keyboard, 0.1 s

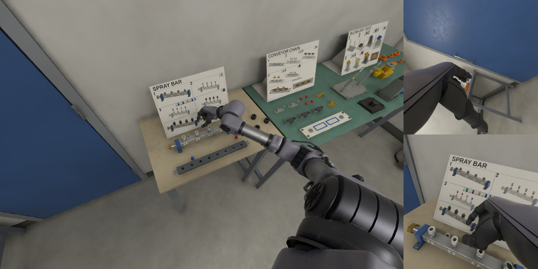R -1 669 524, -42 90 -13, -44 -8 90, 13, tips 15 27 125, 22 66 126, 5 44 74, -11 40 66, -27 38 60. L -500 726 -164, -67 72 -18, 66 45 -61, 96, tips 15 12 123, 26 -105 124, 5 -106 125, -16 -106 122, -40 -102 103. Base. Head -53 56. Camera 1655, 0 83 56, 100 0 0

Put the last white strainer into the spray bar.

R> a9 f2 i2 q8 l2
